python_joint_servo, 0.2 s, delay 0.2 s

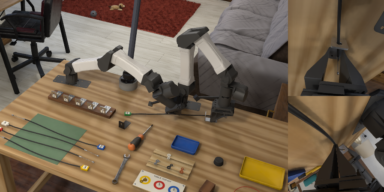R joints 70 64 40 36 56 -1, 180 309 27, -35 69 -64, -91 -7 42, 3. L joints -70 -7 136 48 87 24, 148 465 13, 7 2 -100, -100 -7 -7, 29. Camera 1600 467 1153, -79 -19 -59, -26 96 5
right.servo_j([1.224, 1.113, 0.701, 0.632, 0.978, -0.020])
right.gripper.move(0.003)
left.servo_j([-1.228, -0.119, 2.380, 0.840, 1.512, 0.412])
left.gripper.move(0.029)

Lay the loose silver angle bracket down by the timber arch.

right.servo_j([1.224, 1.118, 0.701, 0.628, 0.971, -0.018])
right.gripper.move(0.024)
left.servo_j([-1.228, -0.119, 2.378, 0.839, 1.500, 0.416])
left.gripper.move(0.042)
